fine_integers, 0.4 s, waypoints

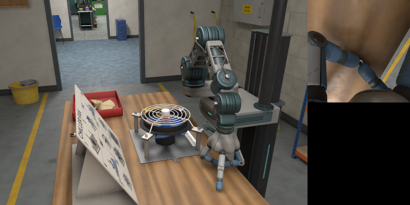R 284 423 -10, 1 2 -100, -86 51 0, 5, tips 0 -12 127, 124 0 138, 0 12 127, -126 0 136. Base. Camera 723 1159 597, -23 -90 -38, -97 25 -1
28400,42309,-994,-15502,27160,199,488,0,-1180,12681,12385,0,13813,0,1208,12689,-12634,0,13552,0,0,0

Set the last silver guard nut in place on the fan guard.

28442,42220,-808,-15628,27250,68,0,0,-790,12370,11597,0,14494,0,513,12200,-11860,0,14222,4,3,2
